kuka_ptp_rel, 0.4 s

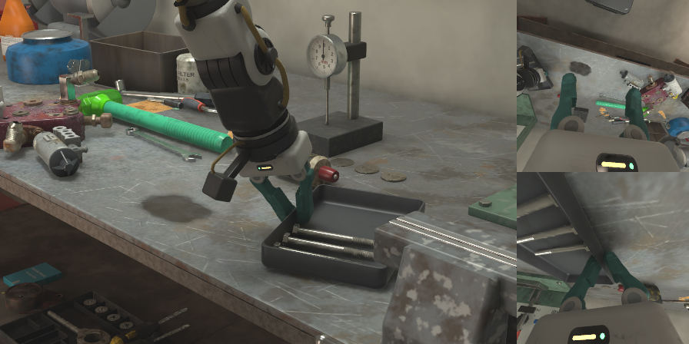R joints 1 63 0 87 -21 8 -3, 574 -202 26, 37 -7 -93, -35 92 -20, 3. L joints -22 14 3 112 -1 54 25, 402 23 278, 0 0 -100, 0 100 0, 72. Torso joints 742. Camera -29 -800 373, 64 69 -33, 73 -68 -2

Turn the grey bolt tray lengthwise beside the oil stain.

R: PTP_REL {A1 4.25, A2 -3.18, A3 6.11, A4 8.55, A5 -7.83, A6 -4.88, A7 -10.49}
R: GRIP(0.0)
